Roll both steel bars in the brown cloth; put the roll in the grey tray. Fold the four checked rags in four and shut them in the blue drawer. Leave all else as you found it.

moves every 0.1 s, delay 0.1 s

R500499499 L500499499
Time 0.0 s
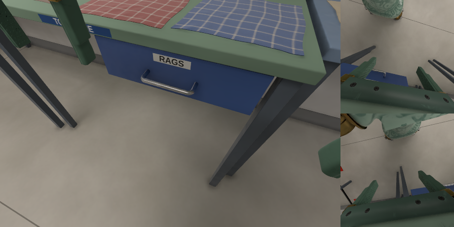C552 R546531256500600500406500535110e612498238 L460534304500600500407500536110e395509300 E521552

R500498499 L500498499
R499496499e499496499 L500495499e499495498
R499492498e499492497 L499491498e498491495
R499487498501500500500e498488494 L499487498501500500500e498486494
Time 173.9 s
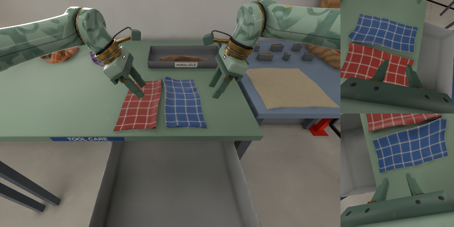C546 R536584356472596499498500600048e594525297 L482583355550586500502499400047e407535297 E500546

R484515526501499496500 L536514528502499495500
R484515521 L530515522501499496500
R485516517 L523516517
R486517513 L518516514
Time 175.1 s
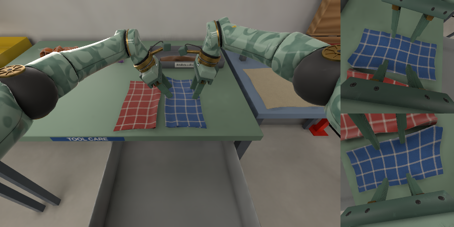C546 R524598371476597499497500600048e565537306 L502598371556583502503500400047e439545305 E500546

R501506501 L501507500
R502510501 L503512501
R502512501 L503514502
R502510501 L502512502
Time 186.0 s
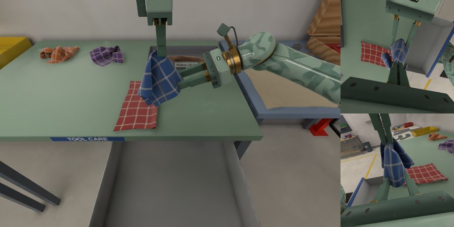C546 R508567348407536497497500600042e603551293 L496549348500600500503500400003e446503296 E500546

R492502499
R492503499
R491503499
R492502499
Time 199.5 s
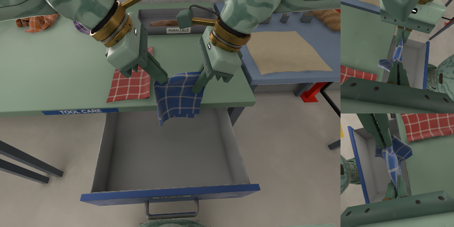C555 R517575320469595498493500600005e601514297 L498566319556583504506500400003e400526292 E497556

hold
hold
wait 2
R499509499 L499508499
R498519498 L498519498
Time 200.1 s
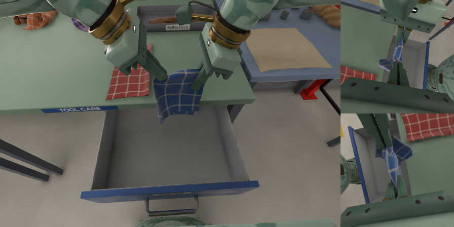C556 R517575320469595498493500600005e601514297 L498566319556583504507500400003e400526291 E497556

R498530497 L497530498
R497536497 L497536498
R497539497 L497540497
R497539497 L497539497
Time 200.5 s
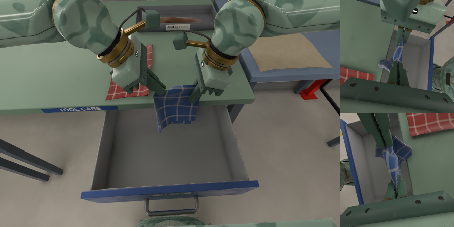C556 R516589319469595497493500600005e600520300 L497580318556583504507500400003e398532291 E497556

R498533497 L498533497
R500527497 L499526497
R500522497 L499522498
R500521498e496508503 L500521498
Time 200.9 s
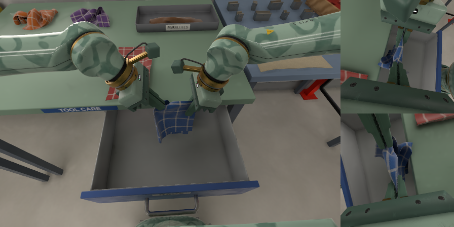C556 R515603318469595498493500600005e598528302 L496594317556583504507500400003e398540291 E497556

R500520498500499500500 L500521498
R501519498 L500519498
R504516495 L503516495
R507512491 L507512491
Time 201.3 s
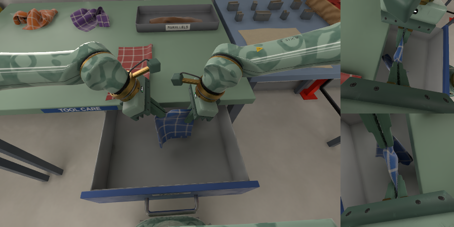C556 R515611318469595497493501600005e597532303 L497602316556583504507500400003e398544291 E497556

R511508488 L510508488
R513505487 L512505487e508500505
R513503487 L512504487
R512504487 L512505487
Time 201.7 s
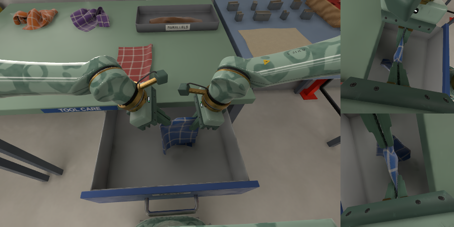C556 R520615313469595497493500600005e600534302 L501606311556583504507500400003e400547292 E497556

R511507489 L511507489
R509510492 L509510492
R509512494 L508512494
R508513494 L507513494
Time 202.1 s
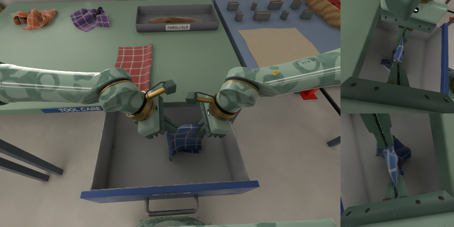C556 R524618309469595497493500600005e605535299 L505609307556583504507500400003e404549294 E497556

R507513494 L507513494
R506513493 L506513494
R506513493 L505513493
R504513492 L503513492
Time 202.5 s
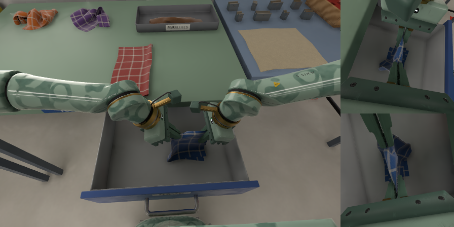C556 R527624306469595497493501600005e607539298 L508615305556583504507500400003e407553295 E497556

R503513491 L503513492
R503513492 L503514491
R504513492 L503513492
R503512492 L503512492
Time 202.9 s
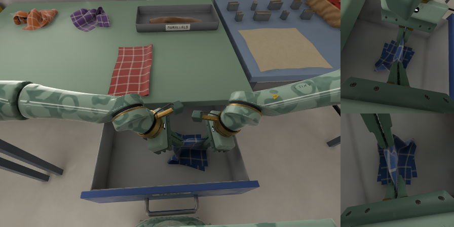C556 R528630303469595497493501600005e608543297 L510621301556583504507500400003e409558294 E497556

R502511491 L502510492
R502509492 L501509492
R502508492 L501509492
R501508493 L501508492
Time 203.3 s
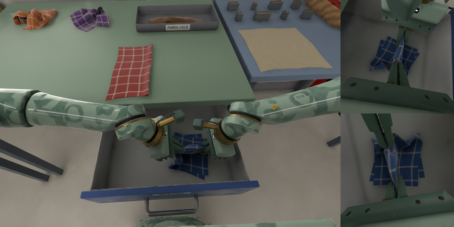C556 R529635300469595497493501600005e608546296 L511626298556583504507500400003e410561294 E497556

R501506494e498502501 L500507494
R501504495 L500504496
R500503497 L500502498
hold
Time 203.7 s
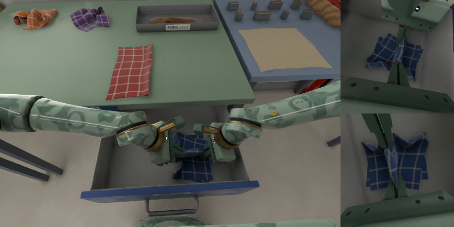C556 R530637298469595498493500600005e608547296 L511628296556583504507500400003e410564293 E497556

hold
hold
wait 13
R500497501502500500500 L500495500501500501500
R499492502503500500500 L499491501503500501500
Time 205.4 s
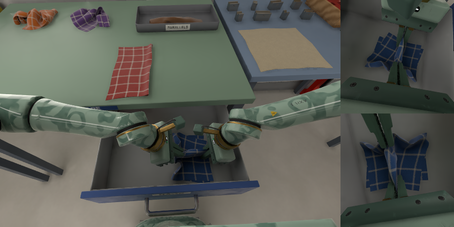C556 R530637298469595497493500600005e608548296 L511628296556583504507500400003e410564293 E497556

R498486503505500500500 L499486502505500500500
R498482505506500500500 L498483503506500500500
R498480506506500500500 L497481504506500501500
R497481506506500500500 L497482505506500501500
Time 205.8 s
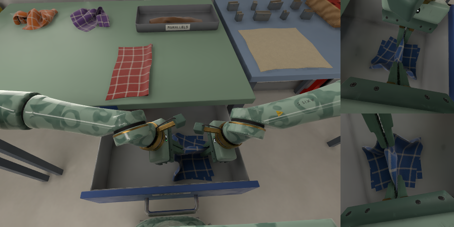C556 R529632299469595504493494600005e609545296 L510623297556583509507506400003e409561293 E497556

R496482508507500500500 L497483507506500501500
R495484510507500501500 L496484509506500500500e497486502
R495485513507500501500 L495485510507500500500
R494486514506500501500 L495486511507500501500
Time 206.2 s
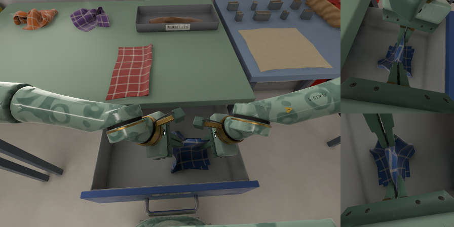C556 R528624303468594513493484598005e610542295 L509616300555582516507515401003e408556294 E497556

R494486514506500500500 L494487512506500501500
R494486514507500500500 L494486512506500500500
R494487514507500501500 L495487513506500500500
R494488516507500501500 L495489514507500501500
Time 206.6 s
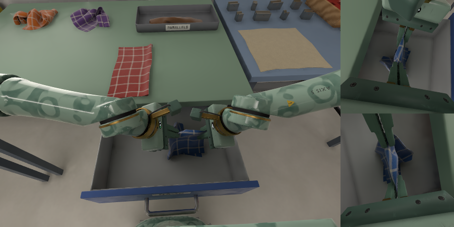C556 R525619309468592521493475597005e608539296 L506610305554581524506524403003e405552294 E497556

R495490518507500500500 L495491516507500501500
R495492518506500500500e494494504 L495493516506500500500
R495493518506500501500e493494504 L495494517506500500500
R495494518506500501500e496497503 L495494516506500500500
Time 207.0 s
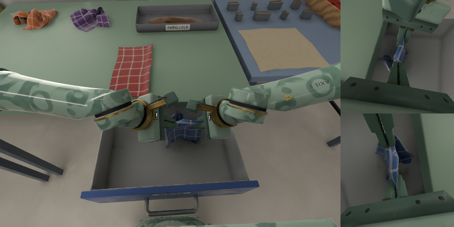C556 R523615316467590530493466594005e606537298 L504606312554578531506533406003e404549294 E497556

R496495515505500500500 L496496513505499500500
R497496510504500500500 L497497509504499500500
L499498504
L500499501
